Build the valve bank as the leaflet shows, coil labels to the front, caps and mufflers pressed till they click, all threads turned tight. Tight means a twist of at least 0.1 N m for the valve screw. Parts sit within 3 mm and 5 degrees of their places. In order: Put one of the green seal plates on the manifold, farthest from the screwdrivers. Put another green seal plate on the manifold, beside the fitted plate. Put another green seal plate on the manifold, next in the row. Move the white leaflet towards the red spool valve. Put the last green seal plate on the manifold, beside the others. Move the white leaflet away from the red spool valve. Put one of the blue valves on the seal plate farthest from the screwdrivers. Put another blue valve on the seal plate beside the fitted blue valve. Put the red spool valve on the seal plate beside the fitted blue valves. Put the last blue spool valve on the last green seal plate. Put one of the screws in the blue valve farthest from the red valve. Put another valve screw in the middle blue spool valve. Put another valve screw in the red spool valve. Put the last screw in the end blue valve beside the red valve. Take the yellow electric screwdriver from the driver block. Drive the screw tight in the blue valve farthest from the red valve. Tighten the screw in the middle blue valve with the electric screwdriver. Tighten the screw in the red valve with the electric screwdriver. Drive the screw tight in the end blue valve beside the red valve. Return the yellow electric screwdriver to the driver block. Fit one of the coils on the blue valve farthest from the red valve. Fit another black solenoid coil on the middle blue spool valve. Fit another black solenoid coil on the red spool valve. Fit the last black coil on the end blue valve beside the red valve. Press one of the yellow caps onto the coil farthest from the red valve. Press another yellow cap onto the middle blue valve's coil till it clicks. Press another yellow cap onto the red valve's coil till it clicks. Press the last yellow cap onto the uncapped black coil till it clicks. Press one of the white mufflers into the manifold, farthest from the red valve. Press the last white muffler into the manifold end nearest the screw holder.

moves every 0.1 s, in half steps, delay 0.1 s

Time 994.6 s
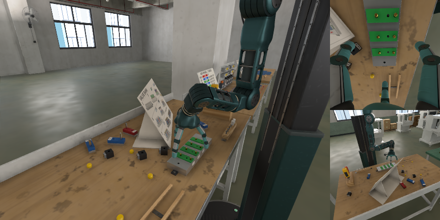C522 R521595400500600500540500408148t500416652i573542652m427542652e583550418

R500478500499502503500t500506500i495497500m505497500
R496452504500502509500t500512500i490494500m510494500
R486424512503506528500t500512500i490494500m510494500
R476404519506512546500t500509500i490494500m510494500
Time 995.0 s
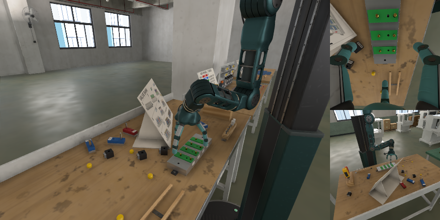C522 R520590400497600500539501408139t500422653i567539653m433539653e583550418

R463400530511524562500t500506500i490494500m510494500
R453410540515536569500t500504500i490494500m510494500
R440422546514548571500t500505500i490494500m510494500
R433432550509554572500t500507500i490494500m510494500
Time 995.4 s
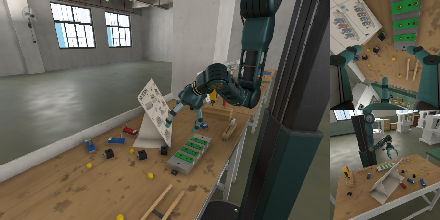C522 R512570407457590511518521404112t500433653i554531653m446531653e586550422

R440448546487556567500t500508500i490494500m510494500
R453464540461552565500t500509500i490494500m510494500
R470476533444546558500t500509500i490494500m510494500
R480482528431542550500t500509500i490494500m510494500
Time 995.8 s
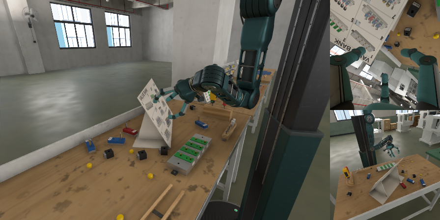C522 R499558417427563528470507405087t500442653i542524653m458524653e584550420

R484486522425540542500t500508500i490494500m511494500
R485488519422540537500t500511500i490494500m510494500
R486490516421540533500t500512500i495497500m505497500
R485492514419542530500t500512500i496498500m504498500
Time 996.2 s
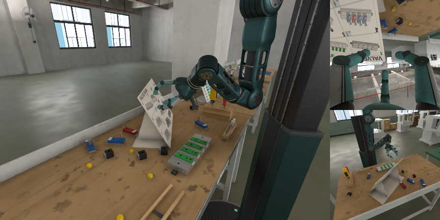C522 R494554422416550522450447431061t500453653i530517653m470517653e586550419

R487492513418542524500t500509500i499500500m501499500
R489492514416540520500t500503499i494496498m506496498
R489492514414540516500t500502500i499499500m501500500
R489492514413540515500t500502500i499499500m501499500
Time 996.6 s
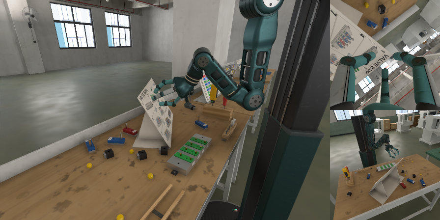C522 R492552425414546520452413492046t500466653i526515652m474515652e586550416

R488492513415540509500t500506499i496498499m504498499
R487490513413540506500t500503500i501501500m499501500
R486490516412540500500
R486490521414540494500
